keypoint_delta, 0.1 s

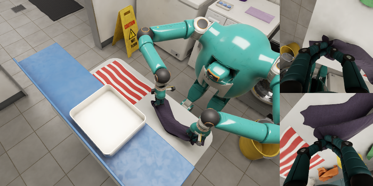R 123 870 514, 1 100 -1, 21 -1 -98, 0, tips 0 -9 146, 12 3 146, -12 5 147. L 296 868 305, 0 100 0, -94 0 34, 0, tips 0 7 146, 12 -5 146, -12 -6 146. Base. Camera 1809, 2 83 55, 100 -2 0

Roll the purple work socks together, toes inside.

R503511504t500532479i500476485m500476486 L504512504t500468478i500523486m500525486 B500500500
